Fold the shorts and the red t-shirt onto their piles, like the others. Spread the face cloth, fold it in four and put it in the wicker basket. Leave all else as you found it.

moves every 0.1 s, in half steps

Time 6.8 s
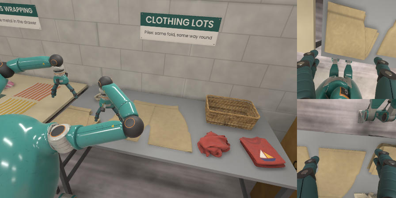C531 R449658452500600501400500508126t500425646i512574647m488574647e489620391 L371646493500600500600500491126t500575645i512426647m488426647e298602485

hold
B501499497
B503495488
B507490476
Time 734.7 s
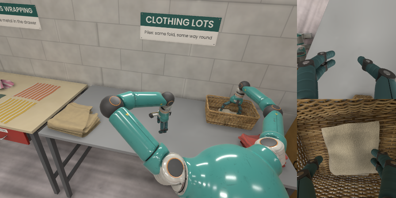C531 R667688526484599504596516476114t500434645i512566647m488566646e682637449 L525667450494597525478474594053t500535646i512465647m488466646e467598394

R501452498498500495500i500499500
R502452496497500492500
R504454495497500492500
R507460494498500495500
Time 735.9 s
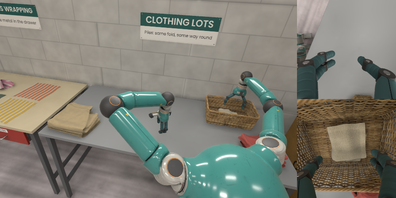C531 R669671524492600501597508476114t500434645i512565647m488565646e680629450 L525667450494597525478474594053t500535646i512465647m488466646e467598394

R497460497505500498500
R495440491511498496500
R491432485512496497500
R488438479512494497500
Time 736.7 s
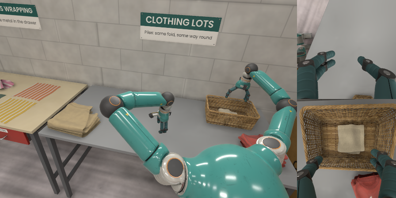C531 R663650514496599516599507485114t500434645i512565647m488565646e691621440 L525667450494597525478474594053t500535646i512465647m488466646e467598394

R459476431509488500500
R457484430509490500500
R457492434508490502500
R458498439504490500500
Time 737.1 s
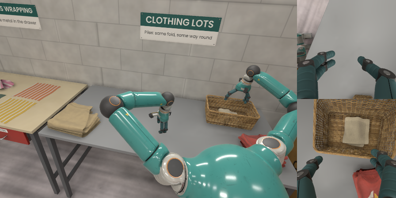C531 R653646499495597524600507494114t500434645i512565647m488565646e699620431 L525667450494597525478474594053t500535646i512465647m488466646e467598394

R459500441503490499500
R459502441502490501500
R459502441502492501500
R457502441503492499500
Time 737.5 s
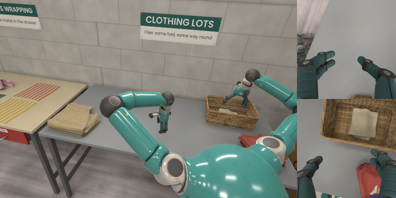C531 R644647486494596526600506501114t500434645i512565647m488565646e701619427 L525667450494597525478474594053t500535646i512465647m488466646e467598394

R454502442503492499500
R454504442503492499500e501488494
R455506444503492499500e499490497
R459506450502492501500
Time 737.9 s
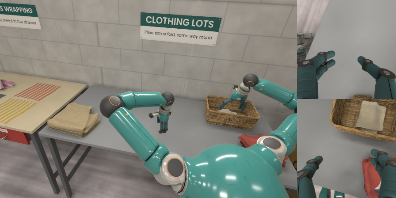C531 R634647473494596529600505507114t500434645i512565647m488565646e702617426 L525667450494597525478474594053t500535646i512465647m488466646e467598394

R464506457502492501500
R473504468
R480504476500498500500
R490504489500498500500
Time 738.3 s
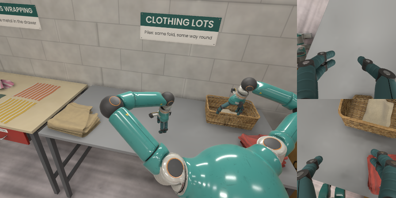C531 R628649465493595530599505510114t500434645i512565647m488565646e700616428 L525667450494597525478474594053t500535646i512465647m488466646e467598394

hold
R500500500
hold
hold
